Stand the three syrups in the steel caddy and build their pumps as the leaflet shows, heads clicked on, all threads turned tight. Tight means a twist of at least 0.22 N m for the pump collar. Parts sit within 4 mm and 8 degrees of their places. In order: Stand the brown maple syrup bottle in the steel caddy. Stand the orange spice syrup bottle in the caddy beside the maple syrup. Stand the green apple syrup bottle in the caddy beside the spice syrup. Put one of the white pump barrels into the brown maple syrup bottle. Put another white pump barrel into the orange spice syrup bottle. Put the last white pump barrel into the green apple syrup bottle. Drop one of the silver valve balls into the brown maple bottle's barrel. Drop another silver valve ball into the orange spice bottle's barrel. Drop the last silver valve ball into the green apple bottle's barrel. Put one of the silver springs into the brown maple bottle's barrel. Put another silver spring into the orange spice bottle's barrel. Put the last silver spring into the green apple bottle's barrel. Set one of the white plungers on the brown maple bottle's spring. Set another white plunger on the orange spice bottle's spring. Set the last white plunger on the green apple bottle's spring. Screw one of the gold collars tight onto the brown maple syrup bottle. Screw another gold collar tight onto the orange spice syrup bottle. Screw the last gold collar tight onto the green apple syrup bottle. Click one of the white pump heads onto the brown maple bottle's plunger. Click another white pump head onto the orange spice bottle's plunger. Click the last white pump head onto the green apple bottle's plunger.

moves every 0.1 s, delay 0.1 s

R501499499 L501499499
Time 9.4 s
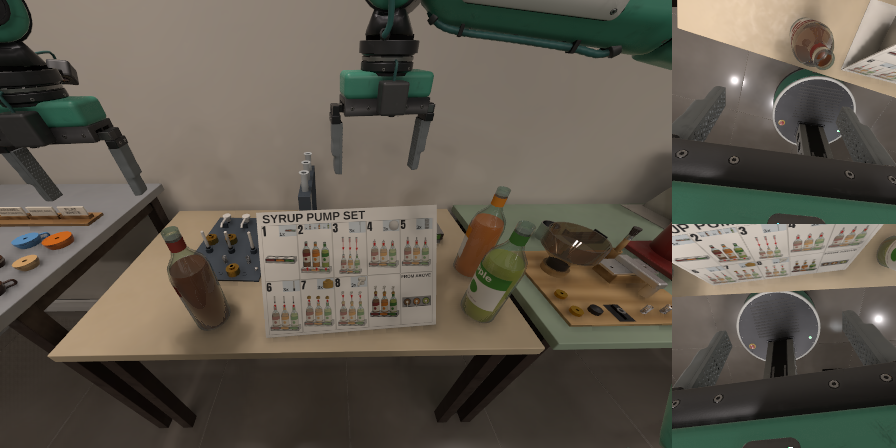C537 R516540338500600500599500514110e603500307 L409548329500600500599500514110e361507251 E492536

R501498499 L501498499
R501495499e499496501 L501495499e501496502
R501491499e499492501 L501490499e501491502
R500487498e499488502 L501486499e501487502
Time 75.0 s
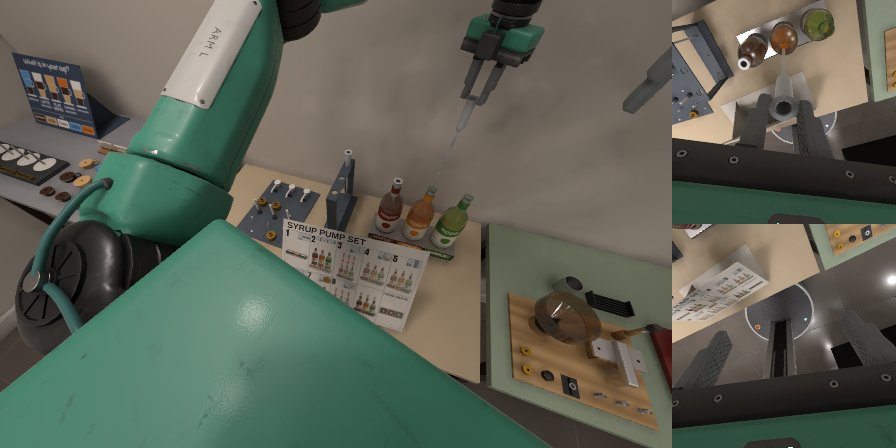C555 R587533300500600500582500442110e629494218 L572571378500600500564500424027e482520358 E535554

L499544499e502518506
L499551499e502522507
L500552499
L499553499
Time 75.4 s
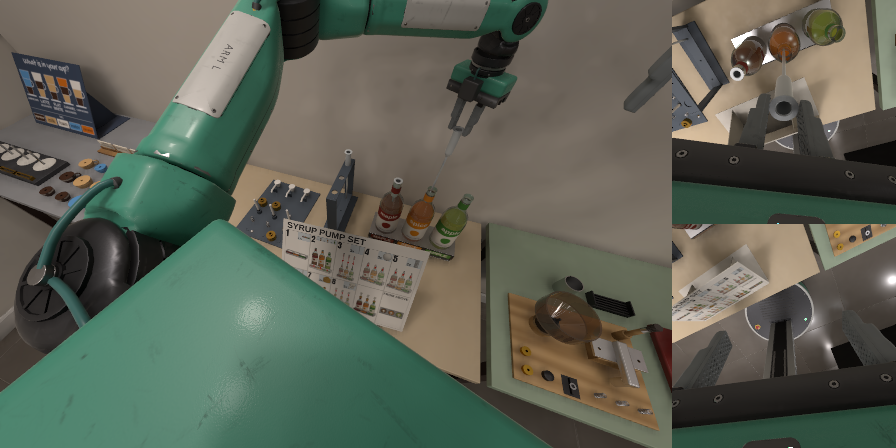C555 R587533300500600500582500442110e629494218 L573593378500600500564500424027e482528360 E535554

L499548499
L499544499e505522503
L499536499
L499529499
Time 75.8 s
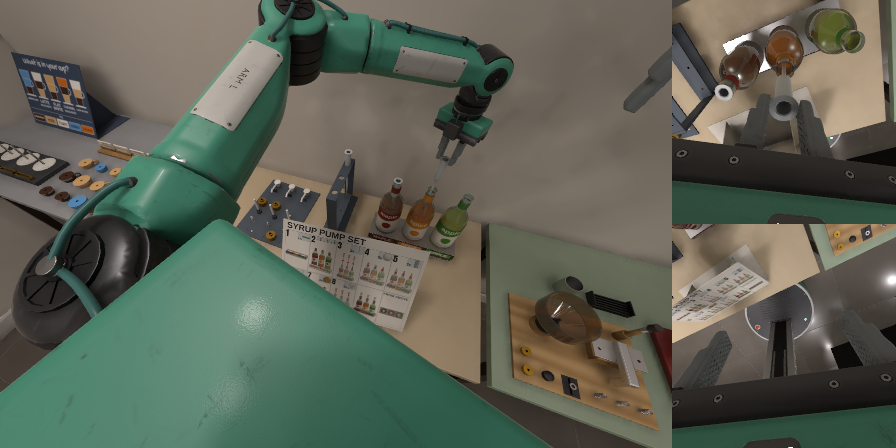C555 R587533300500600500582500442110e629494217 L573612378500600500564500423027e483538362 E535554

L499527499
L499526500
L499521500
L499516499e505509499
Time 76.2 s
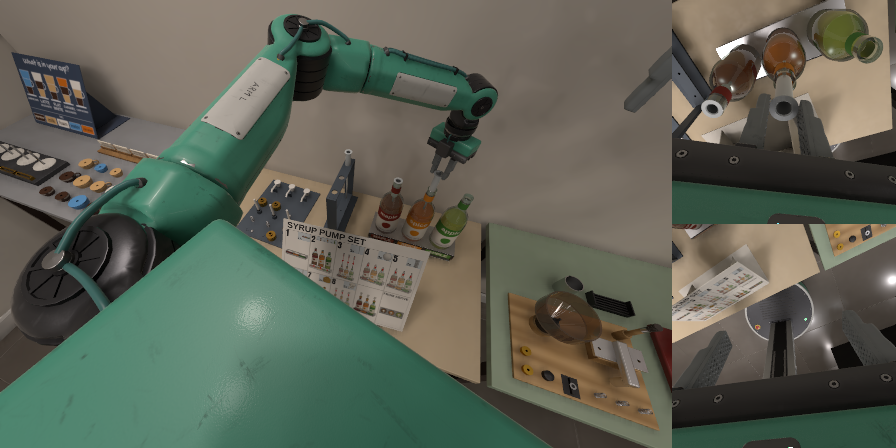C555 R587533300500600500582500442110e629494217 L573624378500600500564500423027e484544363 E535554

L499508499e505502498
Le504502499
hold
hold
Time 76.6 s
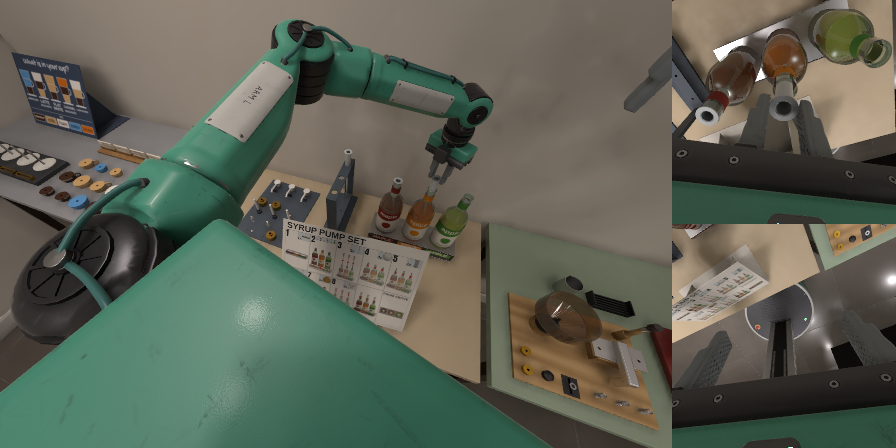C555 R587533300500600500582500442110e629494218 L573626378500600500564500423027e484545363 E535554

L499504499
L500508499
L500510499
L500510499
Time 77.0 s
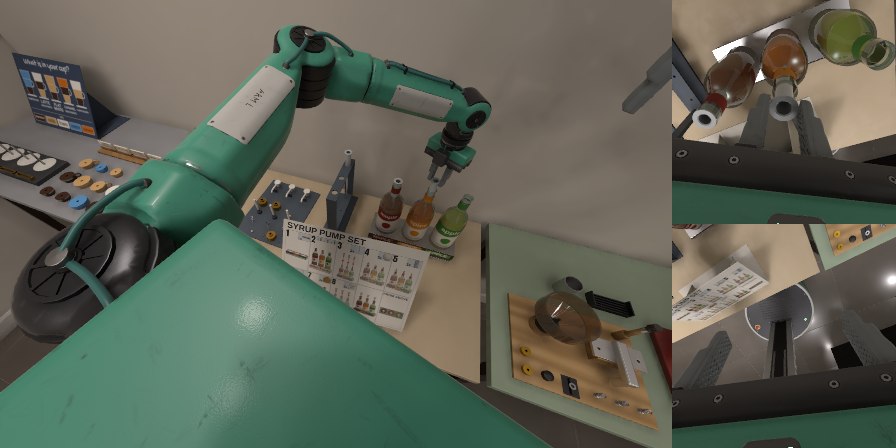C555 R587533300500600500582500442110e629494217 L573629378500600500564500423027e485547363 E535554

L499511499
L499511499
L499511499
L499511500
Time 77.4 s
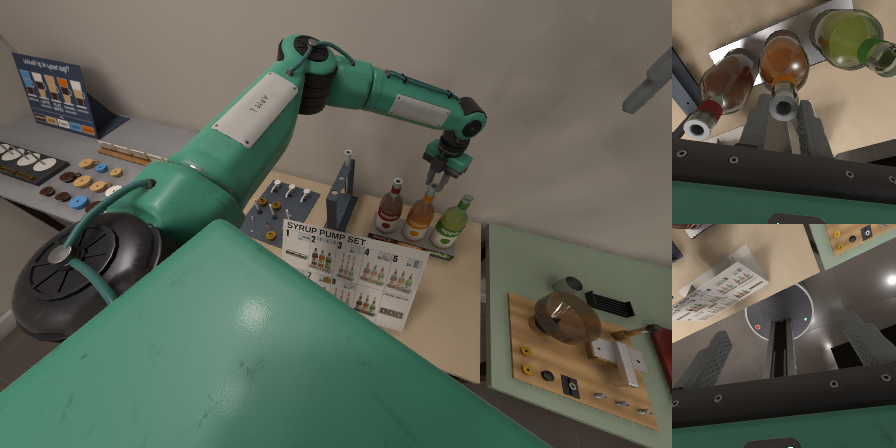C555 R587533300500600500582500442110e629494217 L573635378500600500564500423027e486550363 E535554

hold
L499501499
hold
hold
L499500499500500500517
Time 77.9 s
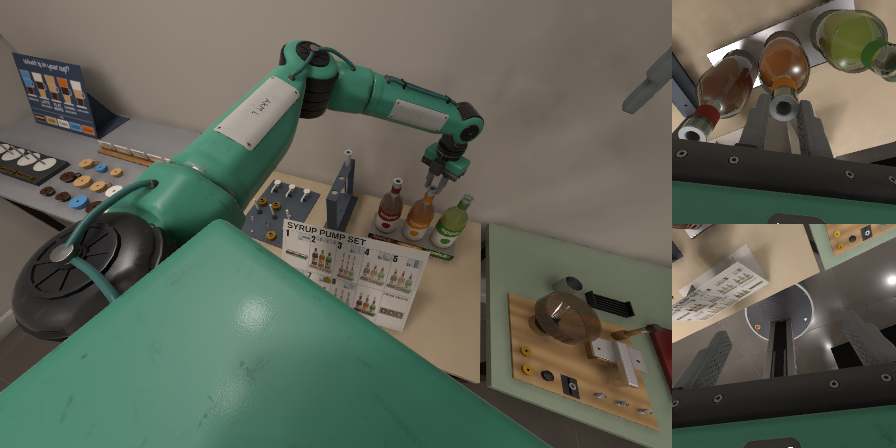C555 R587533300500600500582500442110e629494218 L573636378500600500564500423027e486551363 E535554

hold
hold
hold
L499495499e503498499
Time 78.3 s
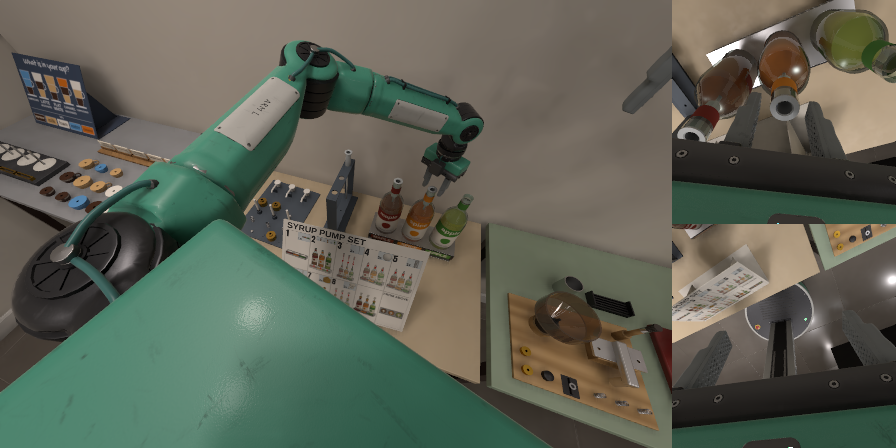C555 R587533300500600500582500442110e629494217 L573637378500600500564500423044e486551363 E535554

L498490499e502494499
L495485502e497492500
L489482507
L479484516
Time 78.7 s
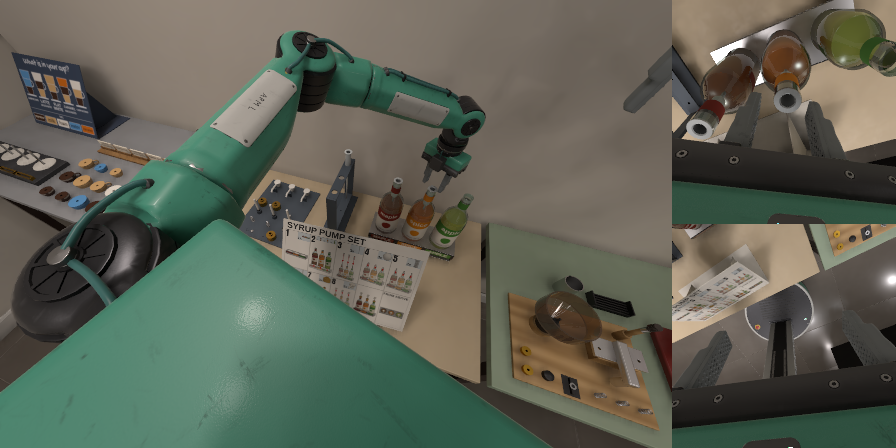C555 R587533300500600500582500442110e629494218 L571630380500600500564500423044e483547363 E535554

L467494524
L459500532e469500508
L456502534e468501507
L454501535e465503506
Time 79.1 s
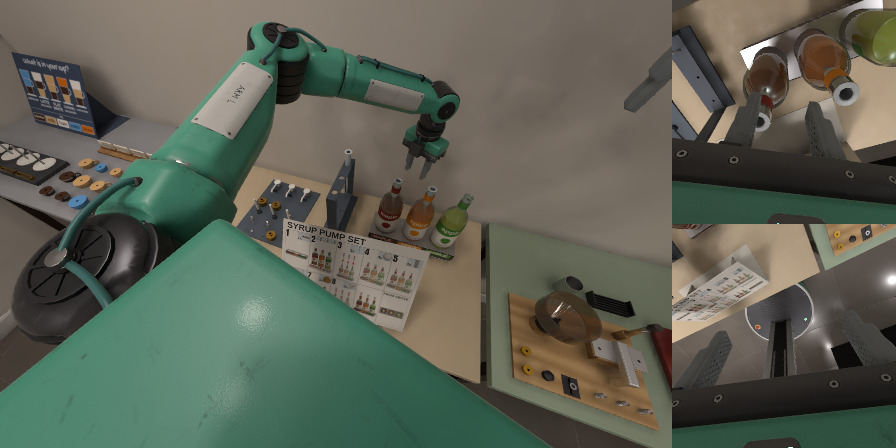C555 R587533300500600500582500442110e629494217 L555630392500600500564500423044e470546367 E535554

L453501535e468504505
L454501535e471503503
L454501535501500500500
L454502535
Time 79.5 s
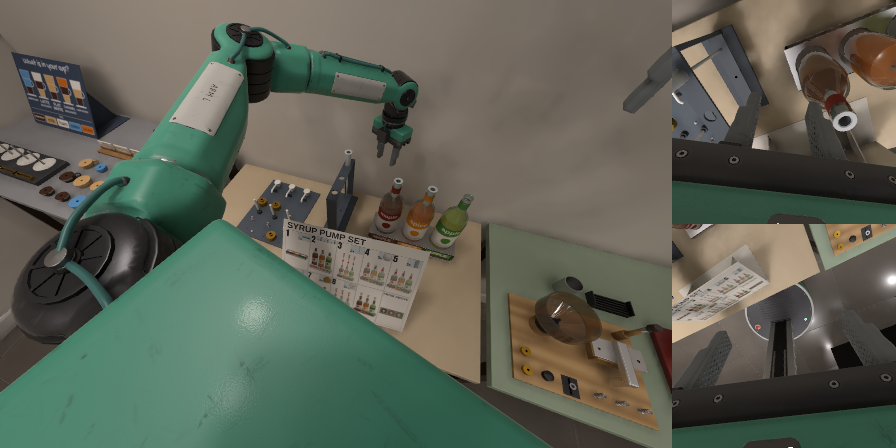C555 R587533300500600500582500442110e630494217 L534631408500600500564500423044e455548369 E535554

L454502535
L457501533e483504500
L462501529
L471500523
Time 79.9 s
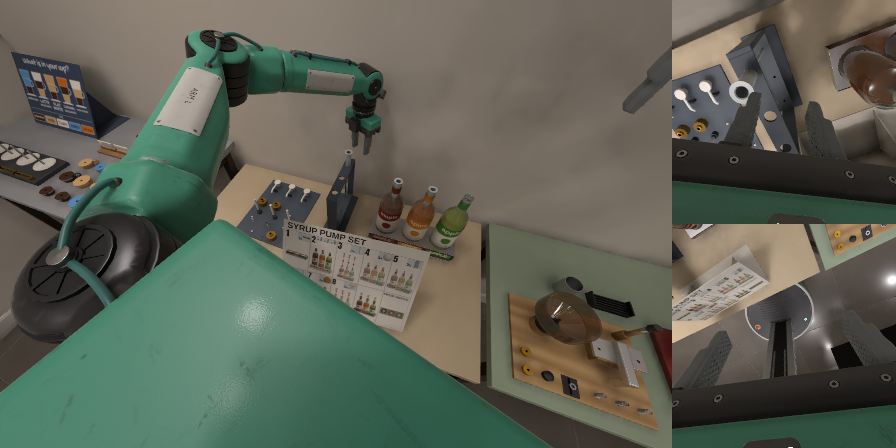C555 R587533300501600500582500442110e630494217 L516632423500600500564500423044e445550369 E535554

L480500514
L490499506
hold
L500498499
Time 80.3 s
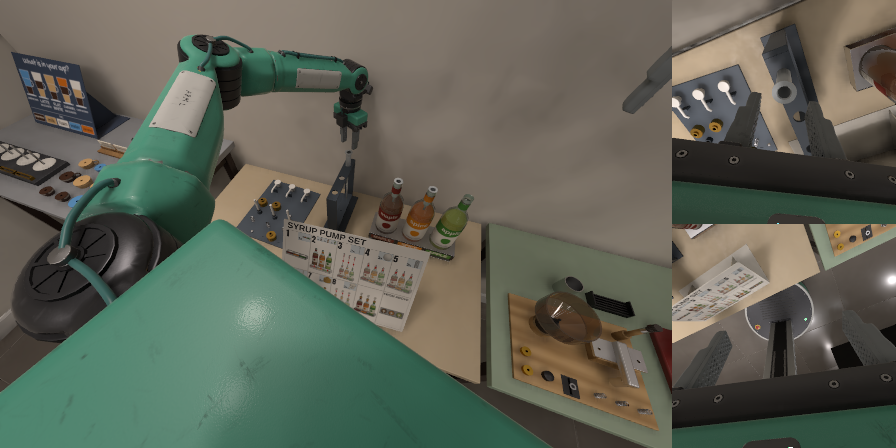C555 R587533300501600500582500442110e630494217 L510632427500600500564500423044e442551368 E535554

hold
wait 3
L501498498
hold
L501499498
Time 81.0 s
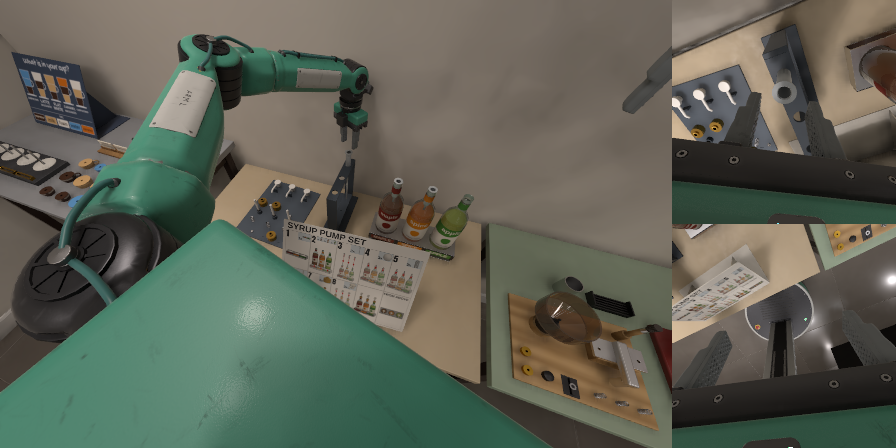C555 R587533300501600500582500442110e630494217 L510632427500600500564500423044e443551369 E535554

hold
hold
L499503498
L499508497
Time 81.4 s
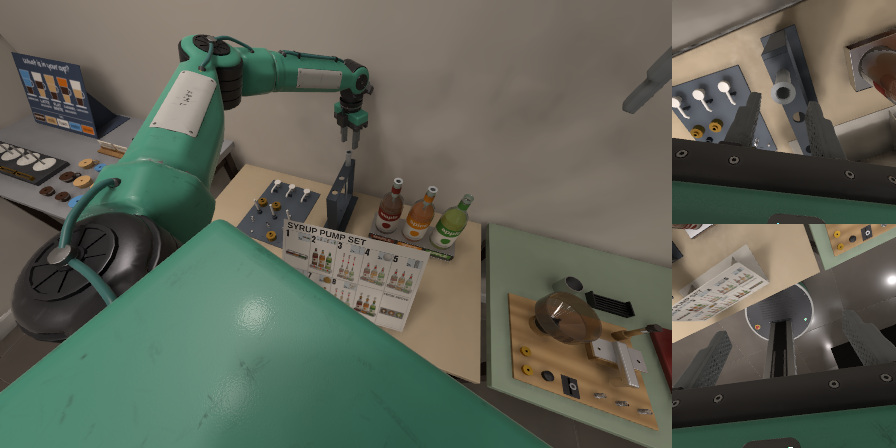C555 R587533300501600500582500442110e630494217 L510633427500600500564500423044e443551369 E535554

L499514498
L500517499
L500515498e509508501
L500510498e506504500
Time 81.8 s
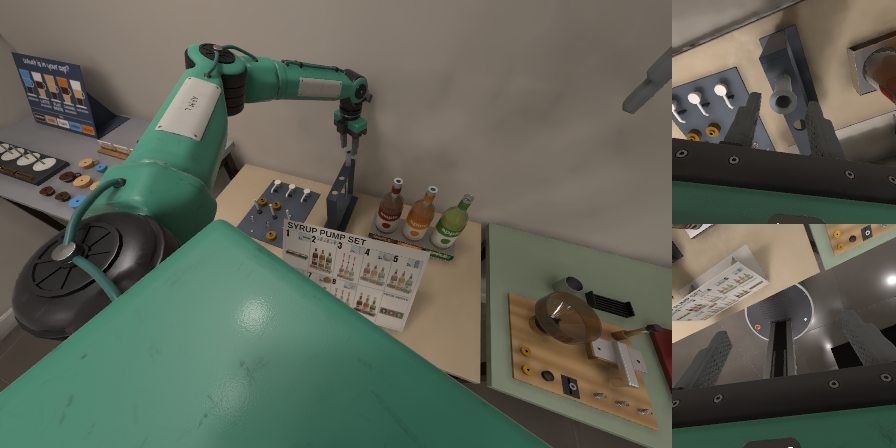C555 R587533300501600500582500442110e630494217 L510640427500600500564500423044e444554369 E535554

hold
L500500499
hold
hold
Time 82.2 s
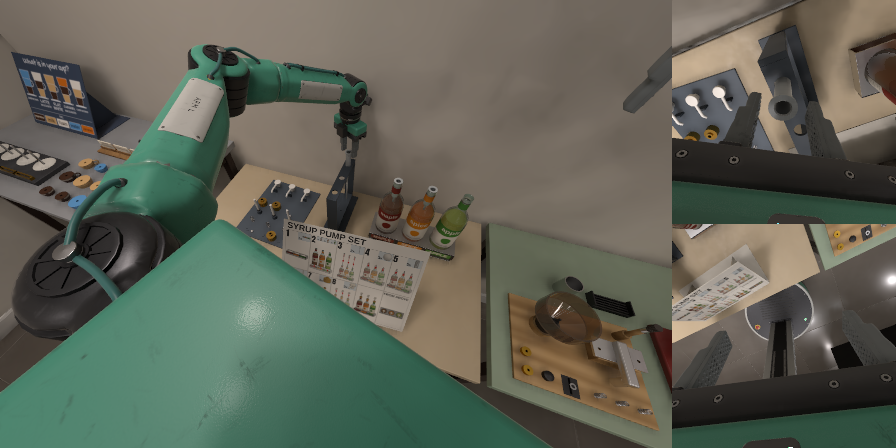C555 R587533300501600500582500442110e630494217 L510641427500600500564500423044e445555369 E535554

L500499498500500500460
L500498498500500500460
L499498498500500500460
L499498499500500500472
L500498499
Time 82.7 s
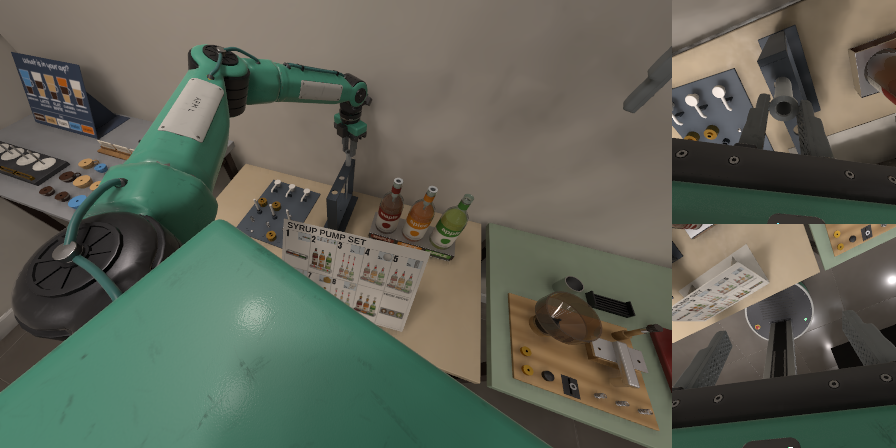C555 R587533300501600500582500442110e630494217 L510641427500600500564500423027e444555369 E535554

L500493498
L500485498
L500472499
L500459499
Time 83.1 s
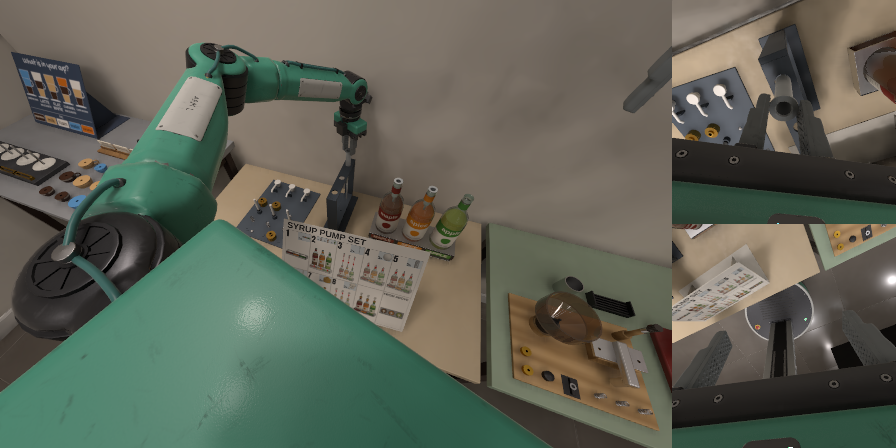C555 R587533300501600500582500442110e630494217 L510637427500600500564500423027e443552368 E535554

L499449498e497477498
L499444498e500474498
L500440498e500475497
L500441498e500478496
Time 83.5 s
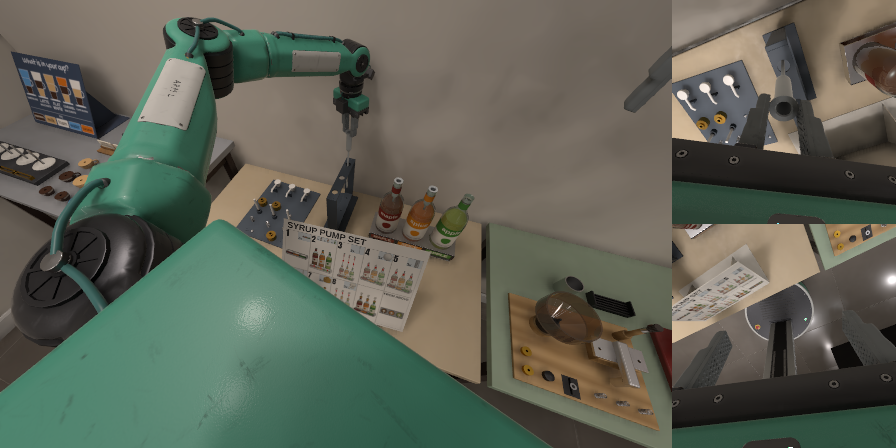C555 R587533300501600500582500442110e630494217 L510615427500600500564500423027e440541367 E535554

L500441499e503478496
L500441499e506478496
L500442498e508479496
L501442498e510479495
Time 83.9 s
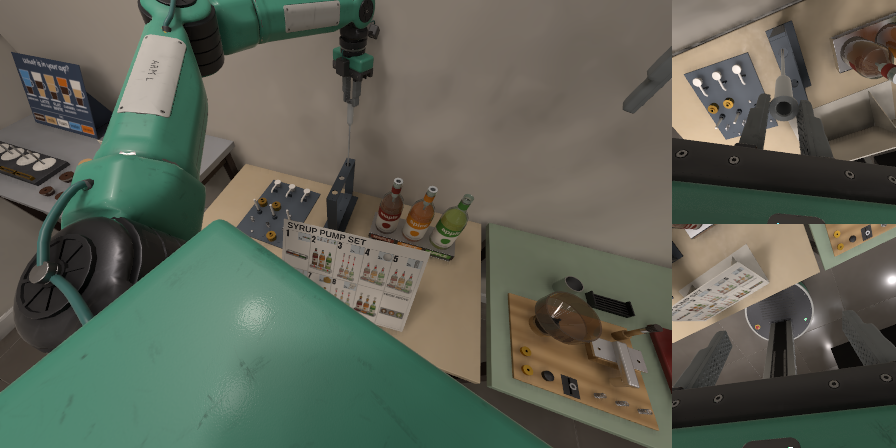C555 R587533300501600500582499442110e630494217 L510590427500600500564500424027e440531365 E535554

L502449497e513481496
L504458495e513484496
L515472488
L526484481
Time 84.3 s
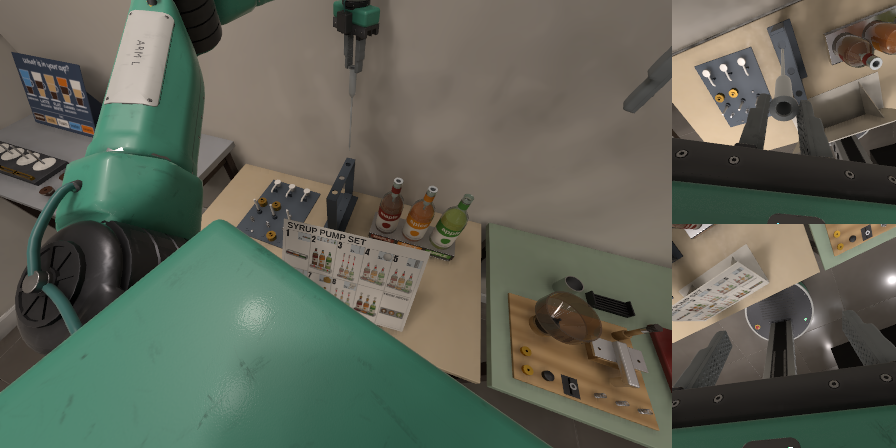C555 R587533300501600500582500442110e630494217 L512569426500600500564499424027e444523363 E535554

L537492474
L545494469e528493498
L548495466e532492497
L547495466e533494497
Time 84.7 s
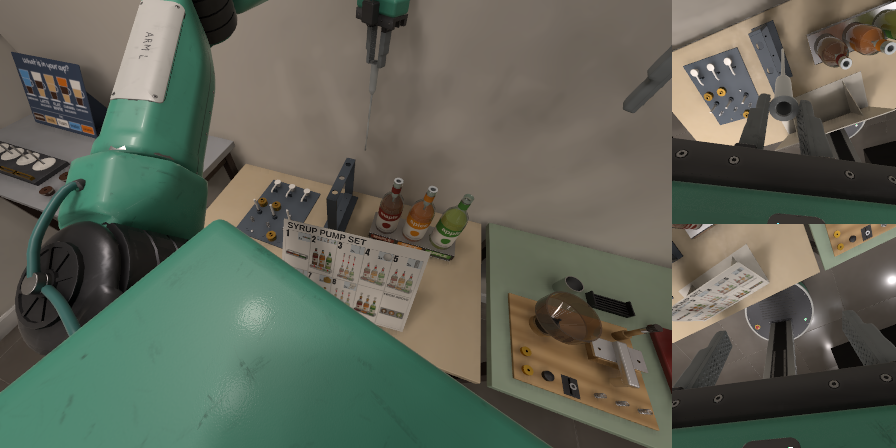C555 R587533300501600500582499442110e630494217 L529566415500600500564500424027e454520362 E535554

L548495466e536496496
L548495466e538497494
L548495466e540497492
L547495467e541498491
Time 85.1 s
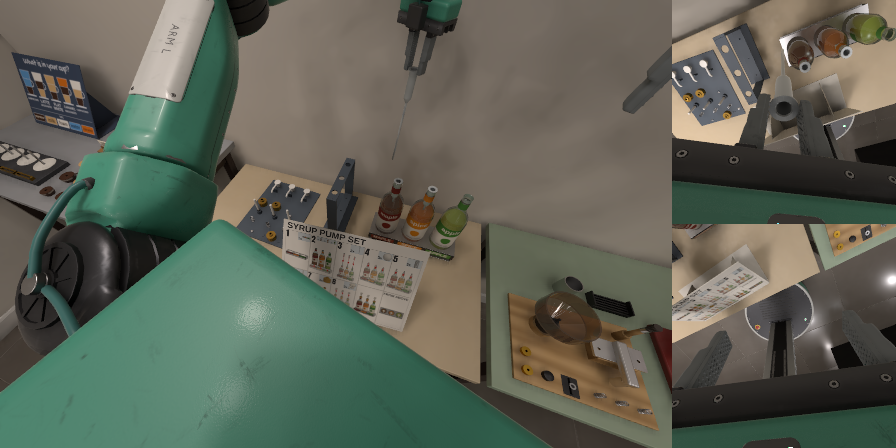C555 R587533300501600500582500442110e629494217 L550564401500600500564500424027e469517360 E535554

L547495467e543499489
L547495466e545500486
L547495466e546501483
L547495467e547502480
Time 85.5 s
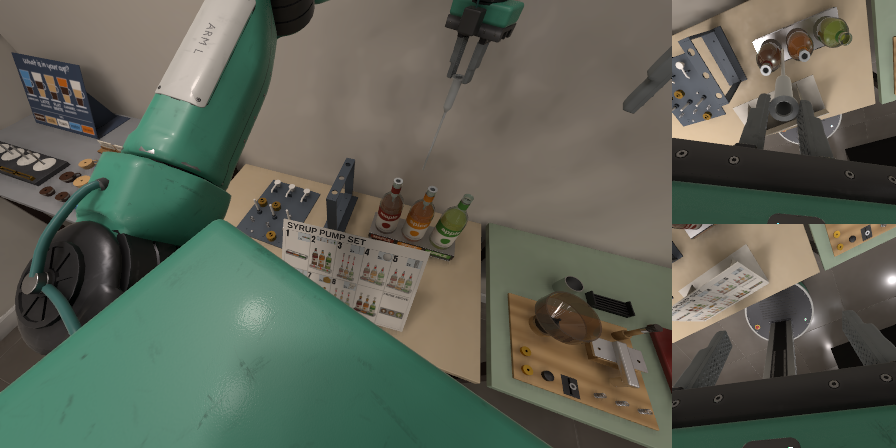C555 R587533300500600500582500442110e629494217 L572562387500600500564500424027e487516354 E535554

L546495467e549503478
L544496469e548505475
L536500475
L526504480
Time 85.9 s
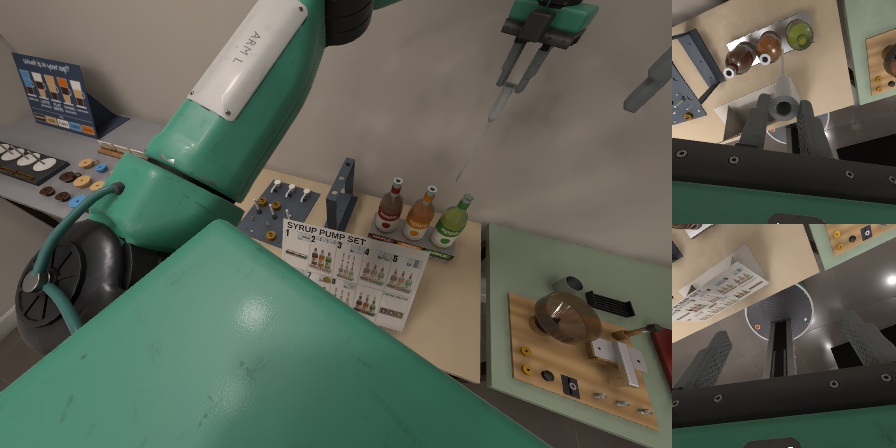C555 R587533300500600500582500442110e629494218 L592560374500600500564500424027e505518344 E535554

L513508489
L503510496
L498507499
L498502499
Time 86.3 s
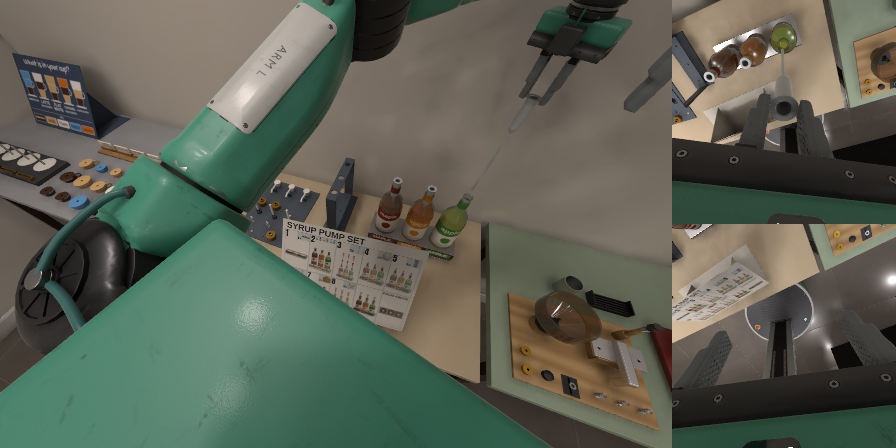C555 R587533300500600500582500442110e629494218 L598564370500600500565500424027e508520343 E535554

hold
hold
L498499499
hold
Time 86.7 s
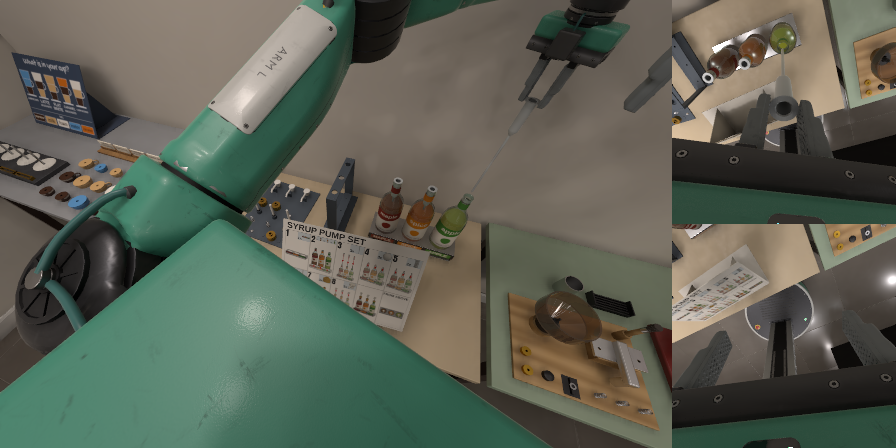C555 R587533300500600500582500442110e629494218 L598565370500600500564500424027e509520343 E535554

L496500500
L495500501
hold
hold
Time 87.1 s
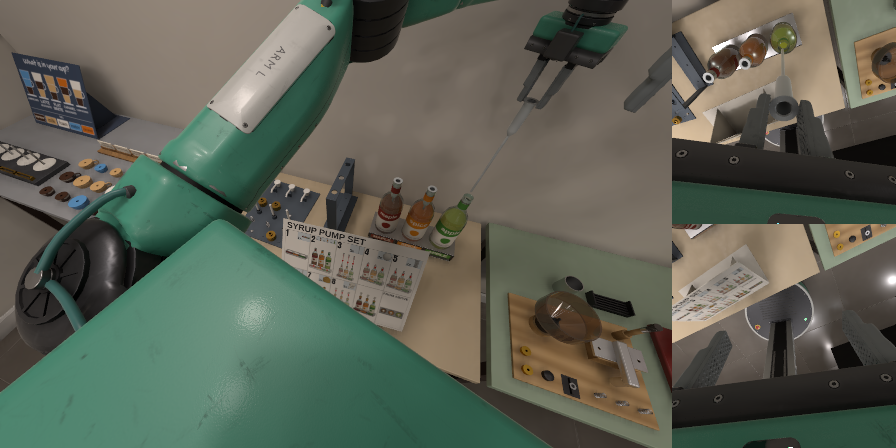C555 R587533300500600500582500442110e629494218 L597565370500600500564500424027e508520343 E535554

hold
L499505499
L500513499
L500523499
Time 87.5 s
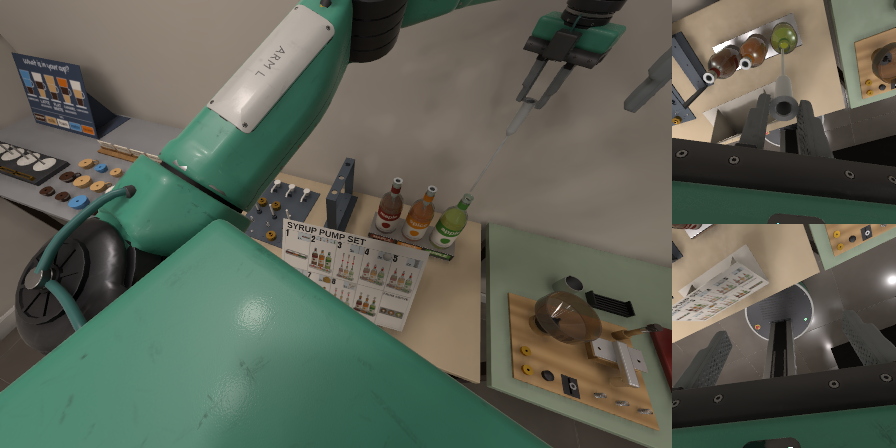C555 R587533300500600500582500442110e629494218 L597567370500600500564500424027e508521344 E535554

L499533499e501514506
L498545500e500519508
L497549500e500523509
L497553499e501526508
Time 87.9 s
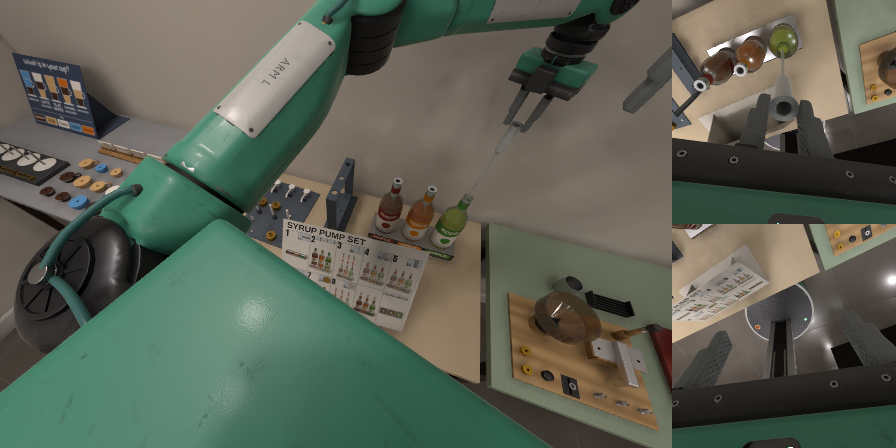C555 R587533300500600500582500442110e629494218 L598584370500600500564500423027e507529348 E535554

L498553500e503528506
L498549500e504529505
L498543499e504525503
L498536499e505521501
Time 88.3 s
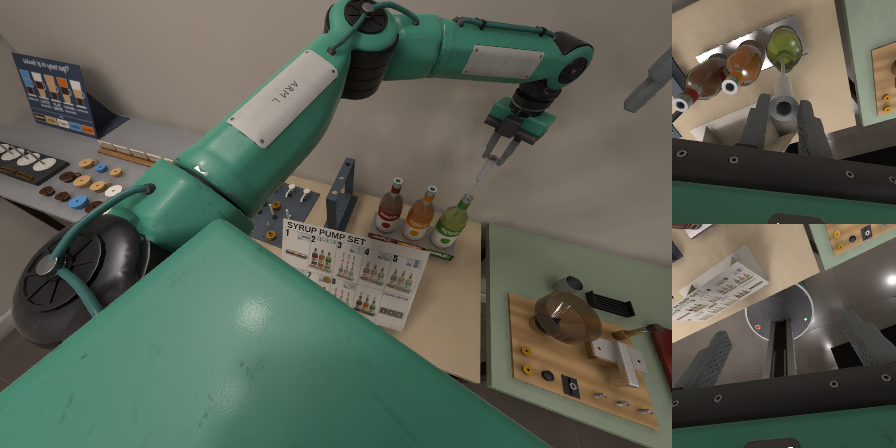C555 R587533300500600500582500442110e629494217 L597606370500600500564500423027e507539350 E535554

L498529500e506520500
L498527500e504517499
L498526500
L498521499
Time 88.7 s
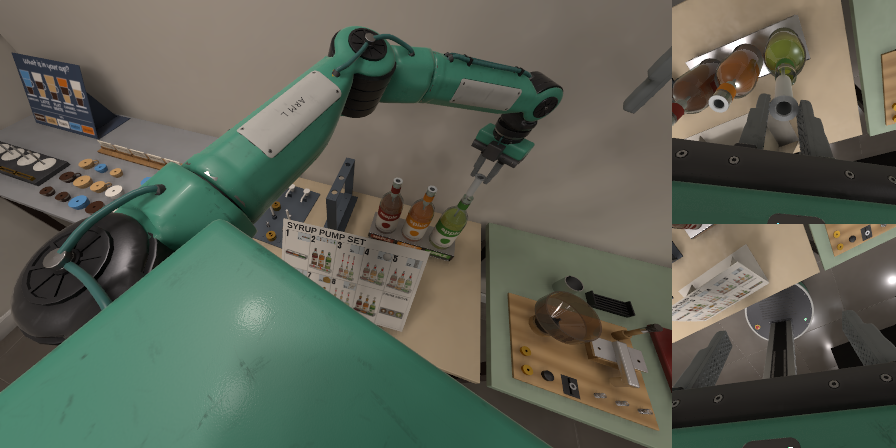C555 R587533300500600500582500442110e629494218 L597620370500600500564500423027e508546351 E535554

L498515500500499500500
L498507500
hold
hold
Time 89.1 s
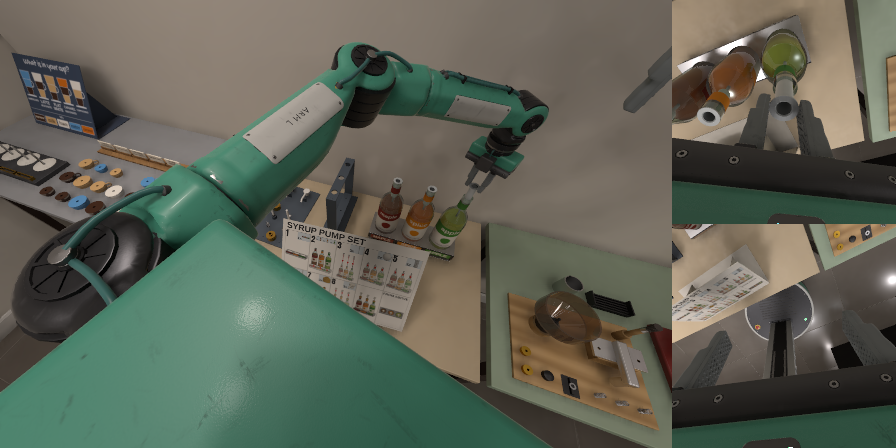C555 R587533300500600500582500442110e629494218 L597626370500600500565500424027e508549351 E535554

L498503500
L499508500
L499511499
L499511500
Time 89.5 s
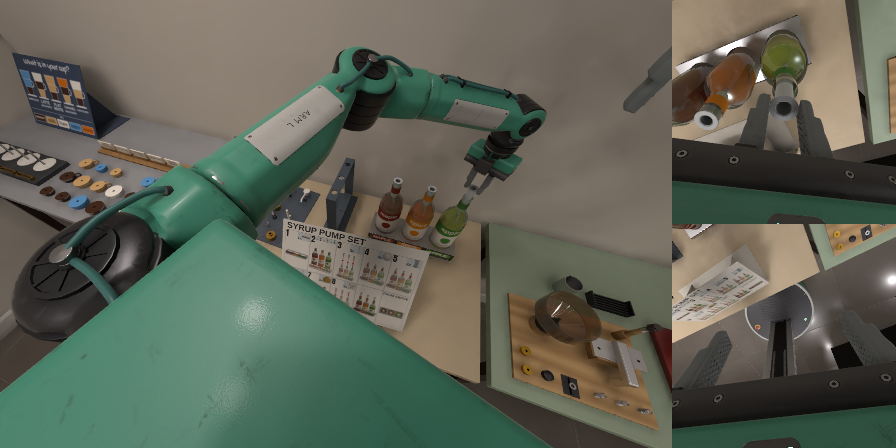C555 R587533300500600500582500442110e629494218 L598629370500600500565500424027e509551351 E535554

L499511500
L498511499
L498511499
L498512499
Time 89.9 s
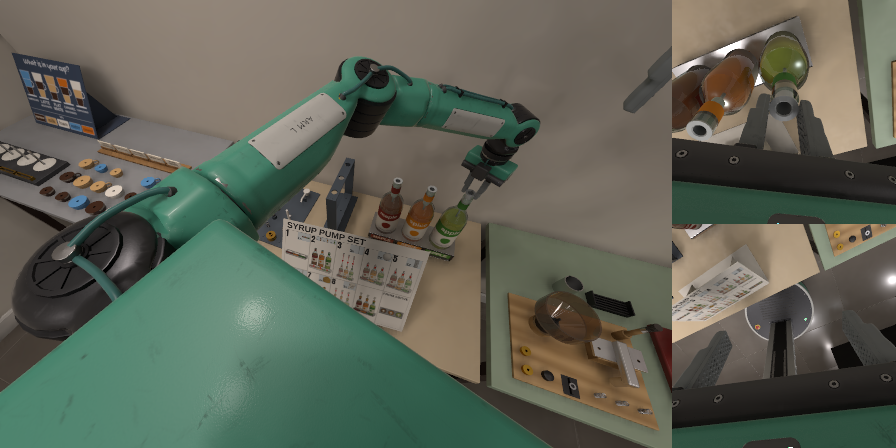C555 R587533300500600500582500442110e629494218 L598633370500600500565500424027e510553351 E535554

L498513500
hold
L498511500
hold
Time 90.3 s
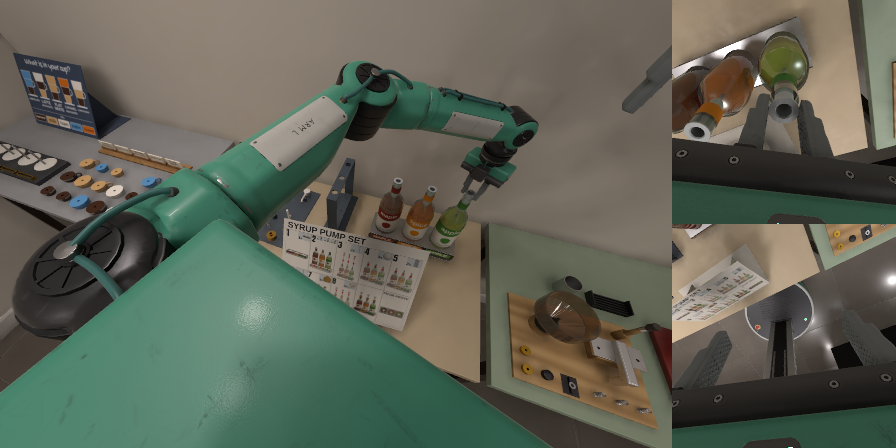C555 R588533300500600500582500442110e630494219 L598634371500600500565500424028e510555351 E535554

hold
L498505500
L498501500e502499497
L498494500
L498487500
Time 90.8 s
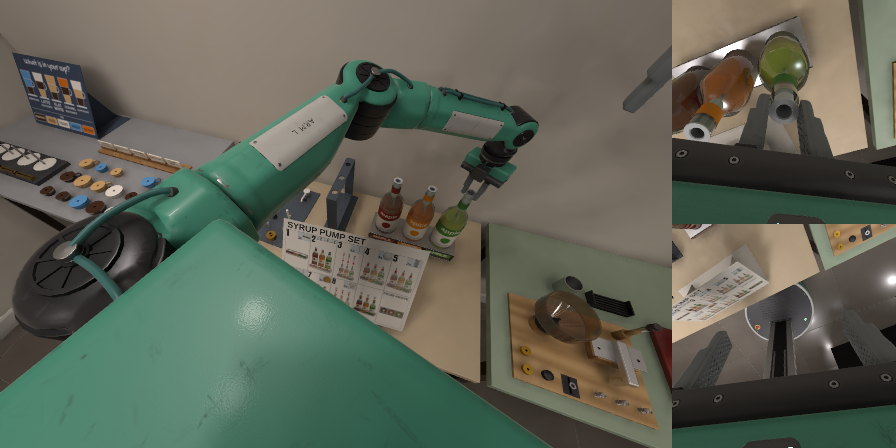C555 R588533300500600500582500442110e629494218 L598633370500600500565500424027e510553350 E535554

L498484499
L497487499
L497493499
hold
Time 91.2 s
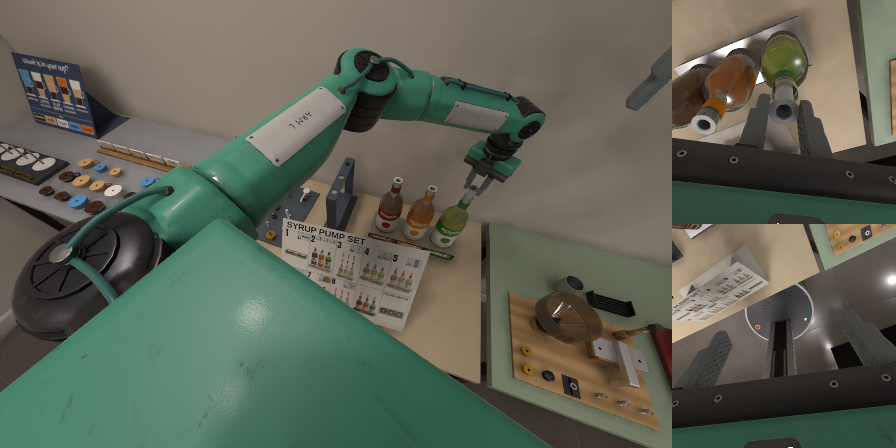C555 R587532300500600500582500442110e629494218 L598628370500600500565500424027e509550351 E535554

hold
L499501500
L499503500
L499503500
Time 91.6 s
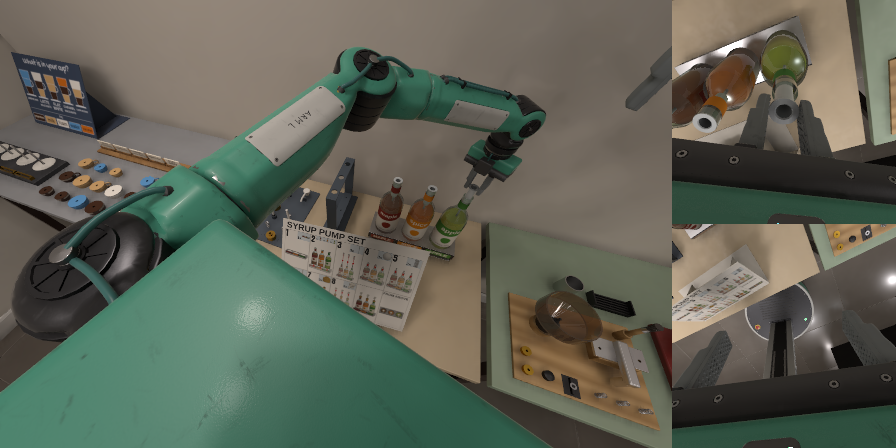C555 R587532300500600500582500442110e629494218 L598629370500600500565500424027e509551350 E535554

L499504500
L499507499
L498511499
L498511500
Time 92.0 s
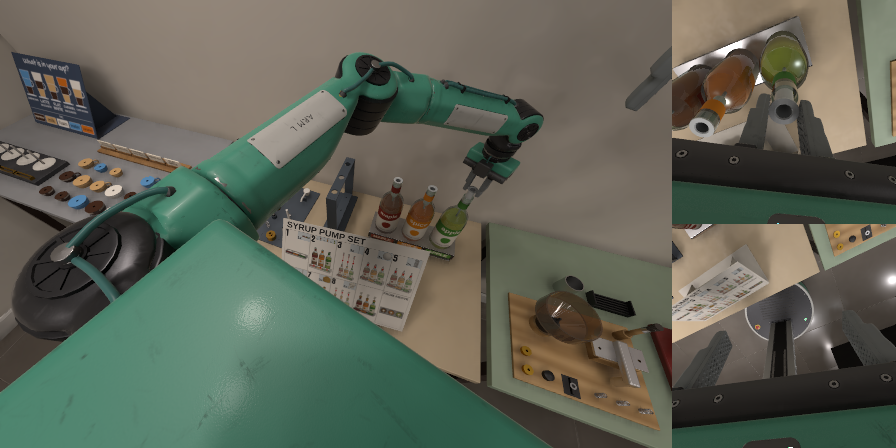C555 R587532300500600500582500442110e629494218 L598632370500600500565500424027e510553350 E535554

L499510500
L498506499
L498502499
hold
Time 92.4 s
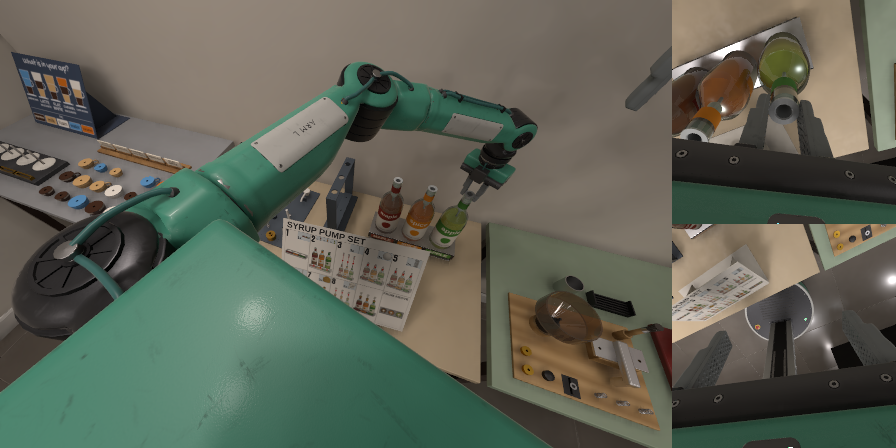C555 R587532300500600500582500442110e629494218 L598635370500600500565500424027e510555350 E535554

hold
L498501499500500500511
hold
hold
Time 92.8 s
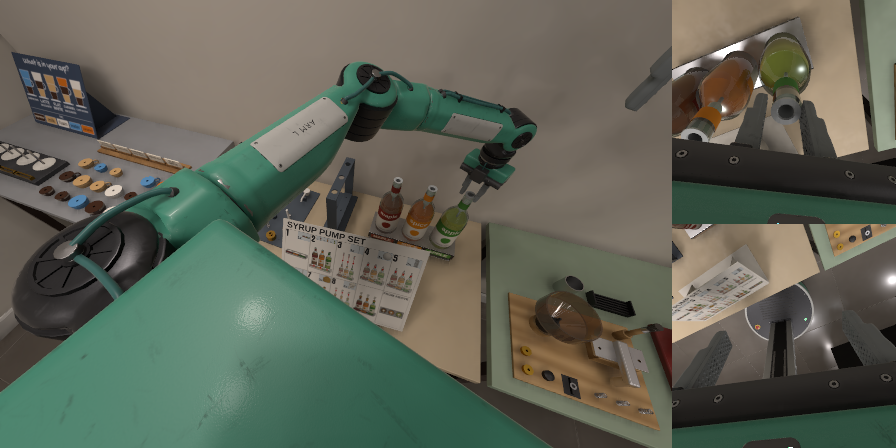C555 R587532300500600500582500442110e629494218 L598635370500600500565500424038e510555350 E535554

L499501499
L499497499
L499491498
L497479499e498486500
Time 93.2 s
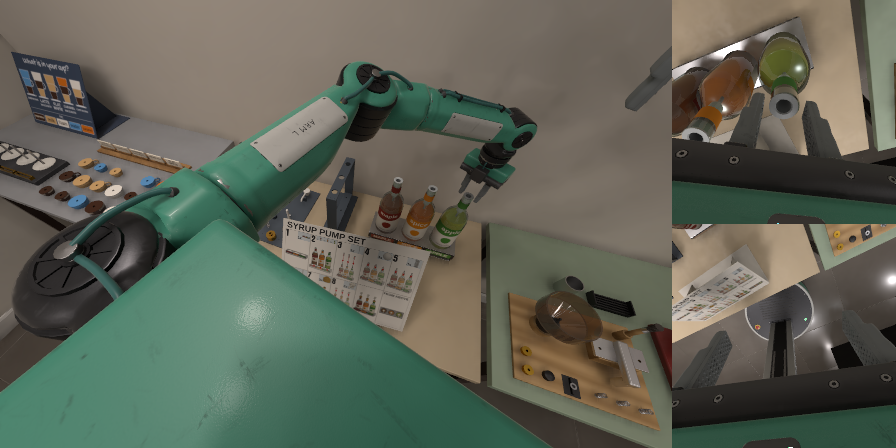C555 R587533300500600500582500442110e629494218 L598634370500600500565500424038e510554350 E535554

L492466499
L482463501
L469471502
L457484504e463481519
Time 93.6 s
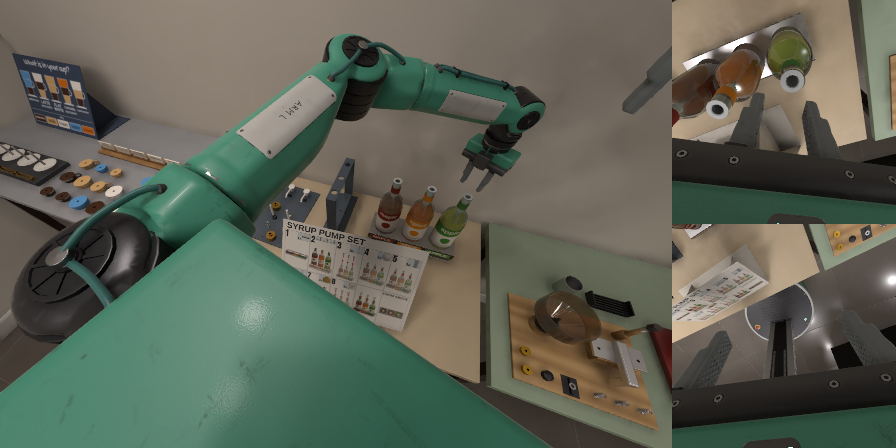C555 R587533300500600500582500442110e629494218 L591621371500600500565500424038e501544355 E535554

L447500505
L442510505
L441515504
L442516504e453500514
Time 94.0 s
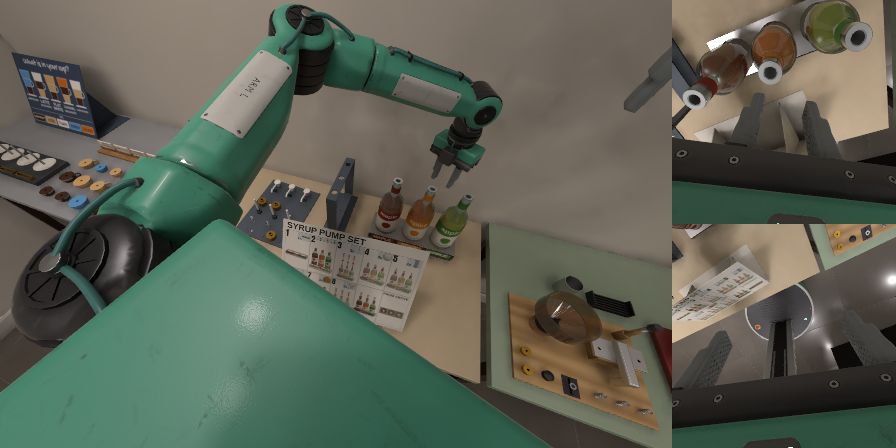C555 R587533300500600500582500442110e629494217 L568624373501600500565500424038e479540364 E535554

L442517504e453501511
L442516504e453502508
L442516504
L444515504
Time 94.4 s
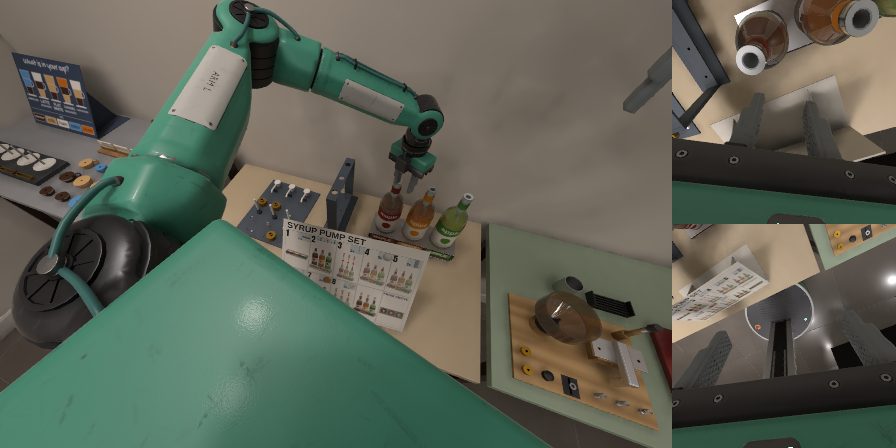C555 R587533300500600500582500442110e629494218 L542631375501600500565500424038e457540368 E535554

L443516504
L443517504e454506498
L443516504e453506495
L443516504e450518493
